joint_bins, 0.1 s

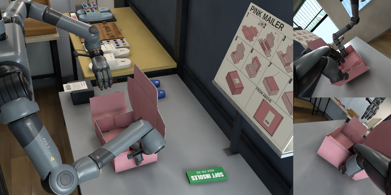R joints 13 32 -24 98 72 -79 -69, 473 -143 31, 0 6 -100, -10 99 6, 3, tips 17 39 122, 25 59 124, 6 59 122, -14 60 120. L joints 22 91 -41 115 148 -49 -88, 422 230 179, 3 -36 -93, -10 93 -36, 34, tips 17 -21 124, 26 -71 125, 6 -72 124, -15 -72 121. Torso joints 742. Base. Camera 154 -1181 1053, 27 79 -55, 95 -32 1

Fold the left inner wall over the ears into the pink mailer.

128 128 128 127 128 129 127 0 128 128 128 128 128 128 128 125 127 128 128 128 111 113 142 110 126 113 117 91 128 128 128 128 128 128 128 128 128 128 128 128 130 128 128 128
